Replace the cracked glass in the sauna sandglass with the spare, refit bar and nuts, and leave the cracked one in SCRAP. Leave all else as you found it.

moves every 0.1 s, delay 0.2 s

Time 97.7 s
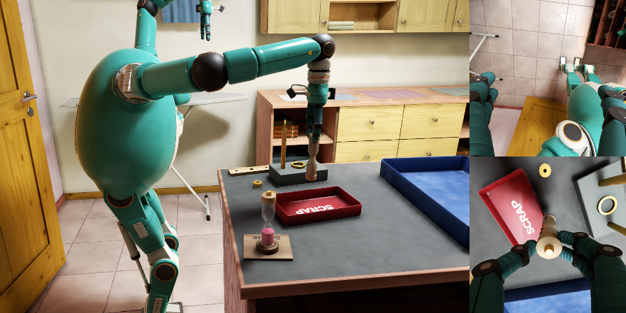C520 R555575496500600500515500599024t500479645i512520646m488520646e482528476 L468515685500600501517501401126t500575645i512426647m488426647e401484704

R499502479500508500500
R500501490
R500500497
hold
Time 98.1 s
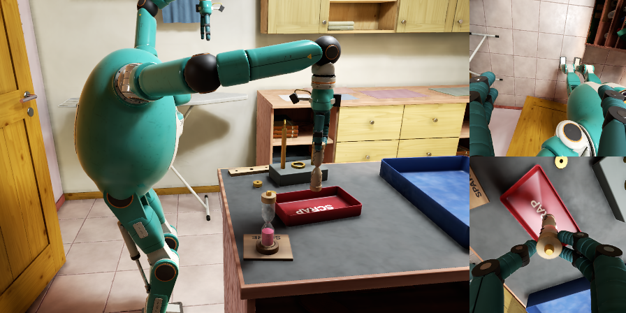C520 R554576484500600500530500595024t500479645i512520646m488520646e481528474 L468515685500600501517501401126t500575645i512426647m488426647e401484704

hold
R500511500
R500522500
R500527500
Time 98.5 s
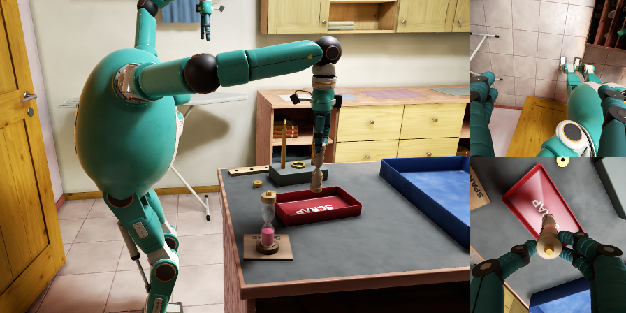C520 R554577483500600500530500595024t500479645i512520646m488520646e481528474 L468515686500600501517501401126t500575645i512426647m488426647e401484704

R500525501
R500520500
R500513500
R500507500
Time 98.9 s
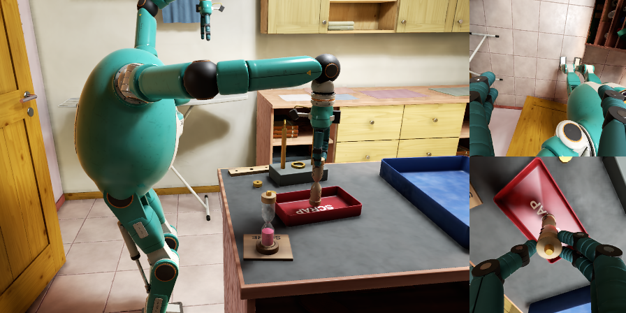C520 R554588483500600500530500595024t500479645i512520646m488520646e480533473 L468515685500600501517501401126t500575645i512426647m488426647e401484704

hold
R500500500
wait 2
R500502500
hold
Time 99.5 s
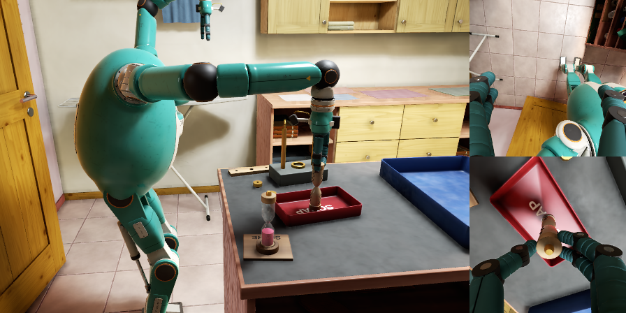C520 R554590483500600500530500595024t500479645i512520646m488520646e480533473 L468515686500600501517501401126t500575645i512426647m488426647e401484704

R500502500
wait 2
Rt500505499i500496499m500496499
Rt500499500i500499500m500499500
R500501500t500498500i500502500m500502500
R500499500t500497500i500503500m500503500
R500492500t500497500i500504500m500504500
R499483499t500492500i500508500m500508500
R497476496500502500500t500491500i500509500m500509500
R492475491500504500500e493488497
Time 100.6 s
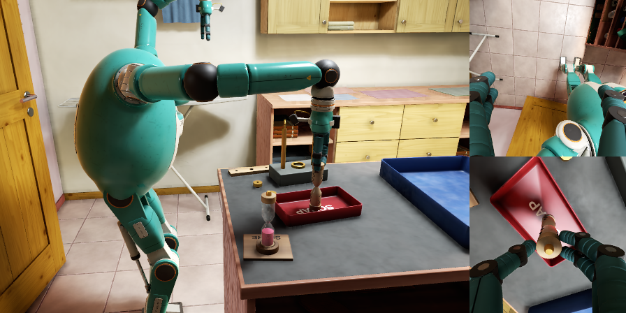C520 R554589483500600500530500595030t500476645i512523647m488523646e480533473 L468515685500600501517501401126t500575645i512426647m488426647e401484704

R482480478500506500500e482486490
R473486466500509500500
R468493460500511500500
R467496460500511500500
